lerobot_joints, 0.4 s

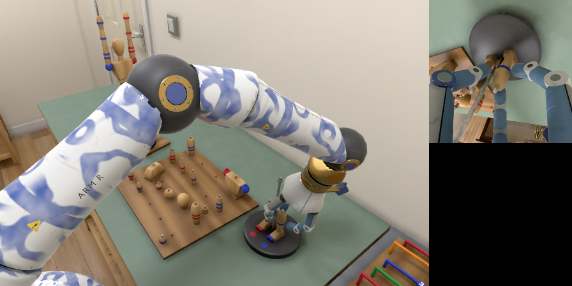R joints -10 56 -29 72 47 71 111, 616 23 84, -6 35 -93, -80 -58 -17, 34, tips 0 -25 146, 22 13 146, -22 12 146. Torso joints 590. Base. Camera 204 -283 624, 48 67 -56, 81 -59 -1
{"j1.pos": -9.9, "j2.pos": 56.3, "j3.pos": -29.3, "j4.pos": 72.4, "j5.pos": 47.1, "j6.pos": 71.3, "j7.pos": 111.3, "grip.pos": 24, "thumb_x.pos": 0.0, "thumb_y.pos": -24.8, "thumb_z.pos": 146.2, "index_x.pos": 22.3, "index_y.pos": 13.1, "index_z.pos": 145.6, "middle_x.pos": -21.8, "middle_y.pos": 12.1, "middle_z.pos": 146.1, "t1.pos": 590.5, "forward.pos": 0.0, "left.pos": 0.0, "turn_left.pos": 0.0}

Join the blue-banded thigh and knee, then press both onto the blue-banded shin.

{"j1.pos": -11.2, "j2.pos": 53.3, "j3.pos": -32.1, "j4.pos": 71.3, "j5.pos": 46.6, "j6.pos": 75.7, "j7.pos": 113.0, "grip.pos": 25, "thumb_x.pos": 0.0, "thumb_y.pos": -26.3, "thumb_z.pos": 146.9, "index_x.pos": 22.3, "index_y.pos": 13.1, "index_z.pos": 146.6, "middle_x.pos": -22.3, "middle_y.pos": 12.6, "middle_z.pos": 146.2, "t1.pos": 589.6, "forward.pos": -0.2, "left.pos": -0.1, "turn_left.pos": 0.0}
